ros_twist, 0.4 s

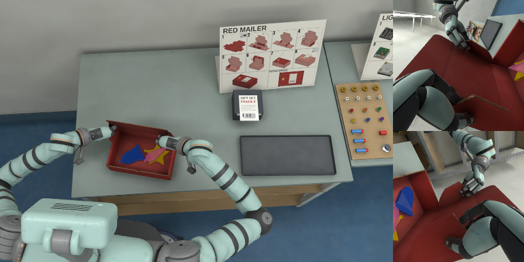R 486 -101 181, 48 25 -84, -1 96 28, 2, tips 14 30 103, 17 52 103, 4 36 104. L 492 87 183, 54 -20 -82, -27 88 -39, 0, tips 12 -19 104, 16 -30 100, 4 -34 103. Base. Camera 70 -272 1395, 36 5 -93, 15 -99 1

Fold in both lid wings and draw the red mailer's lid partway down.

right_twist: {linear: {x: -0.009, y: -0.001, z: -0.067}, angular: {x: -0.02, y: -0.81, z: 0.02}}
right_gripper: {position: 0.000}
right_thumb: {thumb_x: 0.000, thumb_y: 0.000, thumb_z: 0.000}
right_index: {index_x: 0.000, index_y: 0.000, index_z: 0.000}
right_middle: {middle_x: 0.000, middle_y: -0.005, middle_z: -0.003}
left_twist: {linear: {x: -0.013, y: 0.000, z: -0.065}, angular: {x: -0.01, y: -0.81, z: 0.00}}
left_gripper: {position: 0.000}
left_thumb: {thumb_x: -0.001, thumb_y: 0.002, thumb_z: 0.000}
left_index: {index_x: -0.001, index_y: 0.002, index_z: -0.001}
left_middle: {middle_x: 0.000, middle_y: 0.002, middle_z: -0.002}
cmd_vel: {linear: {x: 0.000, y: 0.000}, angular: {z: 0.000}}
